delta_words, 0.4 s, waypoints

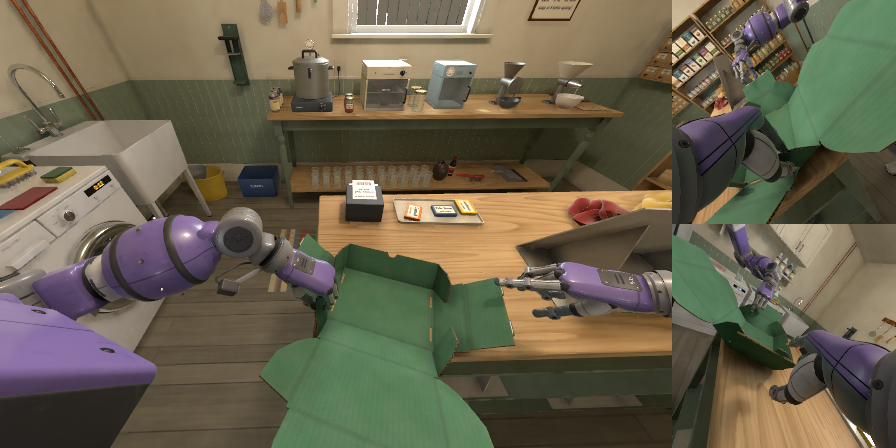R 373 398 211, -32 93 18, -82 -36 44, 38, tips 21 32 125, 24 127 113, 6 43 75, -12 67 121. L -33 435 230, 10 99 -1, -99 10 12, 2, tips 15 -34 124, 16 -58 126, 6 -44 74, -10 -40 66. Base. Head 20 42. Camera 1379, 0 67 74, 100 0 0

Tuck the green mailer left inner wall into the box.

R right 26 down 41 tipaway 6 cw 1 tipleft 11 close 1t500500500i500499501m500500500r500500500 L right 1 away 1 tipleft 1 close 2t500494500i501508500m500500500r500500499 B500500500 E500500
